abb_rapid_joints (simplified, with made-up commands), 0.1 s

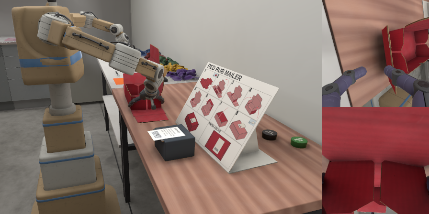R joints 71 40 -98 89 -34 16 -41, 407 -103 27, 3 72 -69, -100 3 -2, 126, tips 0 -82 140, 0 84 139. L joints 91 64 -107 93 -42 30 -148, 418 286 109, 13 -67 -73, -15 -74 65, 28, tips 0 22 146, 0 -22 146. Torso joints 547. Base. Camera 95 -1381 502, 27 90 -35, 96 -29 0
T_ROB_R: MoveAbsJ [70.6,39.5,-97.7,88.9,-33.8,15.5,-41.3], v10, fine, tool0;
T_ROB_R: g_MoveTo 126.1;
T_ROB_R: Set_thumb [0.0,-81.6,140.4];
T_ROB_R: Set_index [0.0,84.2,139.0];
T_ROB_L: MoveAbsJ [90.7,63.8,-106.9,93.3,-42.3,30.3,-148.1], v10, fine, tool0;
T_ROB_L: g_MoveTo 28.2;
T_ROB_L: Set_thumb [0.0,22.4,145.6];
T_ROB_L: Set_index [0.0,-22.4,146.5];
Set_torso [546.8];
Set_base [0.0,0.0,0.0];

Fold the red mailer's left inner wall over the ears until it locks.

T_ROB_R: MoveAbsJ [70.5,38.9,-97.9,87.8,-34.2,16.4,-41.1], v50, fine, tool0;
T_ROB_R: Set_thumb [0.0,-52.6,148.8];
T_ROB_R: Set_index [0.0,34.4,148.9];
T_ROB_L: MoveAbsJ [83.0,61.7,-107.5,86.7,-34.6,33.9,-153.0], v400, fine, tool0;
T_ROB_L: g_MoveTo 27.6;
T_ROB_L: Set_thumb [0.0,22.2,145.6];
T_ROB_L: Set_index [0.0,-23.1,146.8];
Set_base [0.0,0.1,0.0];
